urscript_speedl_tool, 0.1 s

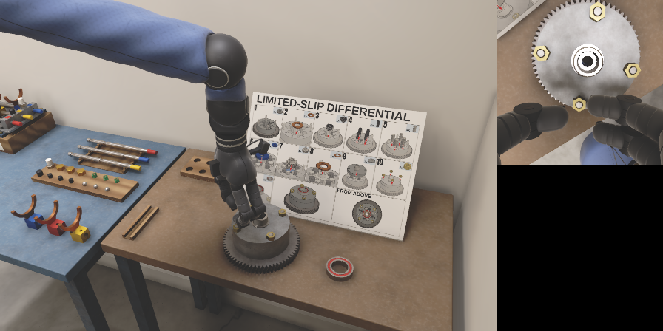R -56 604 689, 0 100 1, 50 0 -87, 20, tips 0 -23 159, 15 16 158, -15 24 161. Base. Camera 1524, -3 57 82, 100 6 0

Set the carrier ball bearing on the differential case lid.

speedl(in_tool([0.000, 0.000, 0.000, 0.00, 0.00, 0.00]), a=5)
rq_move(218)
set_thumb([0.000, 0.000, 0.000])
set_index([0.000, 0.000, 0.000])
set_middle([0.000, 0.000, 0.000])
set_base([0.000, 0.000, 0.00])
